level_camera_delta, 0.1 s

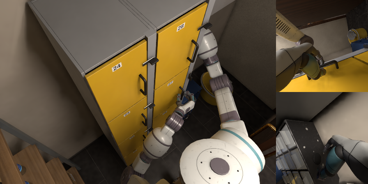R 234 1190 1139, 18 92 35, -87 -2 49, 37, tips 21 18 144, 23 97 145, 9 54 91. L 241 1270 644, -16 34 93, -99 -1 -17, 18, tips 21 -39 153, 30 -79 153, 5 -75 153. Camera 1442, -3 88 47, 100 4 0

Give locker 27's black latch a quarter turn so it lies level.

R517476490499499498501t500500500i499502502m500500501 L523478482502494497518t500510501i500493502m500489501
